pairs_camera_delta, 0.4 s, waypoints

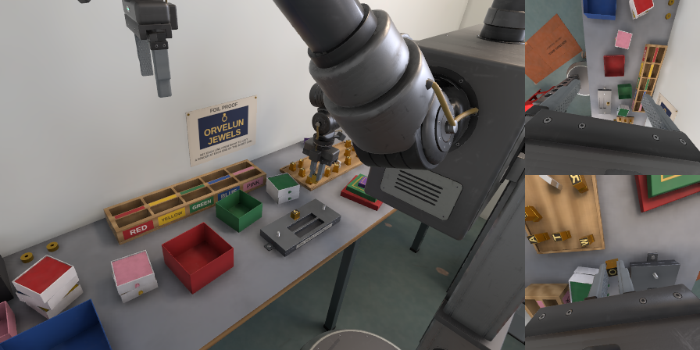R 185 1 1124, -8 81 58, 74 43 -51, 17. L -185 -166 553, -4 83 55, -49 -50 72, 110. Base. Camera 703, 4 -83 -55

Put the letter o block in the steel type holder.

R: position x=-20 y=+70 z=-104 rotation rx=+1.6 ry=+4.9 rz=+5.5 grip=-17 | L: position x=+0 y=+1 z=-1 rotation rx=+0.1 ry=+0.0 rz=+0.0 | base forward=+0 left=+0 turn_left=+0.0
